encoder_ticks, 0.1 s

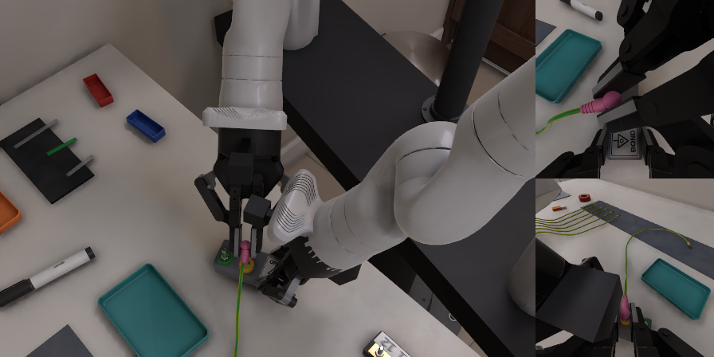R joints 19 34 -42 120 -55 -22 66, 416 111 89, 41 55 -73, 80 -60 0, 13. L joints 159 -26 140 141 26 -5 15, 393 144 32, 29 -39 -87, -80 -59 0, 39. Camera 575 444 720, -29 -50 -81, -85 53 -2
2269,2437,1568,3418,1426,1797,2802,13,3852,1752,3635,3656,2343,1990,2214,39

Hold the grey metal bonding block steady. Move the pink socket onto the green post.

2269,2431,1571,3416,1415,1804,2811,0,3859,1749,3647,3660,2343,1982,2218,1
